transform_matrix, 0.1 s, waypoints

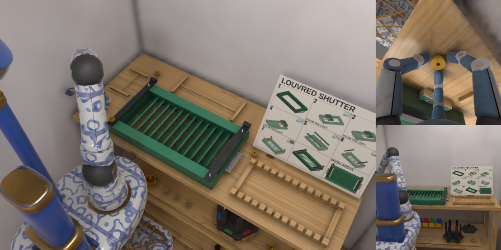R 336 293 17, 0 0 -100, 98 22 0, 34, tips 0 -25 146, 22 12 146, -22 13 146. Base. Camera -328 -629 1220, 51 36 -78, 54 -84 -3
matrix: -0.216 0.976 0.001 0.336 0.976 0.216 0.003 0.293 0.003 0.002 -1.000 0.017; gripper: 0.034; thumb: 0.000 -0.025 0.146; index: 0.022 0.012 0.146; middle: -0.022 0.013 0.146
base: 0.000 0.000 0.000

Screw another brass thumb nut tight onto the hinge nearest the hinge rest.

matrix: -0.216 0.977 0.001 0.336 0.976 0.215 0.003 0.293 0.003 0.002 -1.000 0.017; gripper: 0.025; thumb: 0.000 -0.021 0.146; index: 0.018 0.010 0.146; middle: -0.018 0.010 0.146
base: 0.000 0.001 0.000
